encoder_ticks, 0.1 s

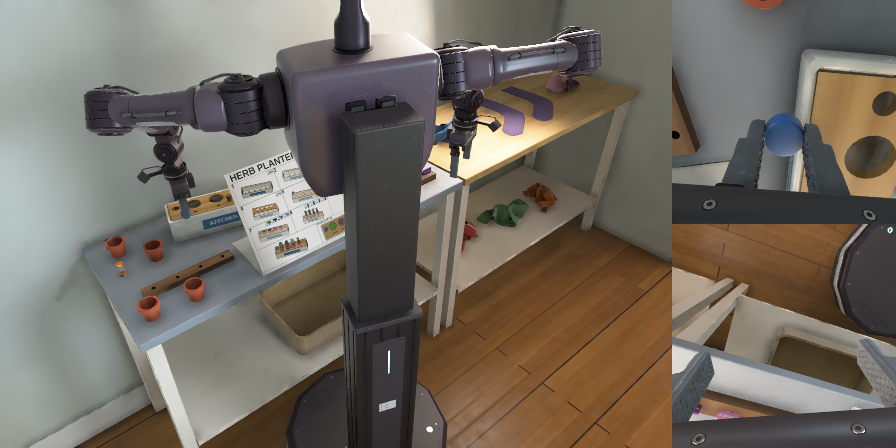R joints 69 100 -91 127 -70 -10 71, 277 -400 198, 0 0 -100, -70 72 0, 110. L joints 83 66 -113 88 -60 -2 29, 442 408 118, 0 0 -100, 99 11 0, 28. Torso joints 869. Base. Camera -915 315 985, 78 -21 -59, -29 -96 -4
2828,3191,1010,3499,1255,1930,2855,110,2990,2799,762,3054,1361,2026,2376,28,869,0,0,2048

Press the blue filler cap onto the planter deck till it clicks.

2828,3191,1009,3499,1255,1930,2855,110,2988,2716,776,2900,1344,2085,2323,20,869,0,0,2048
